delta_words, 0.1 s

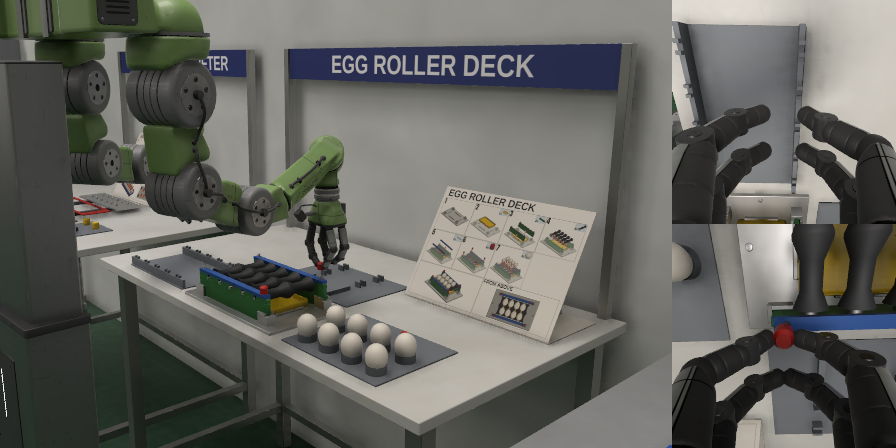R -20 466 1601, 1 100 0, -65 1 76, 13, tips 18 -14 146, 18 15 146, -18 6 143, -18 -6 143. L -418 446 1985, 0 100 0, 76 0 65, 22, tips 18 18 147, 18 -19 147, -18 -19 147, -18 19 146. Base. Camera 1434, 0 23 97, 100 0 0

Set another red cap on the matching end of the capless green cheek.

R left 2 down 2 away 3 tipaway 0 close 13t500511495i500484493m500493496r500507496 L right 0 tipaway 0 close 1t500500500i500500500m500500500r500500500 B500500500
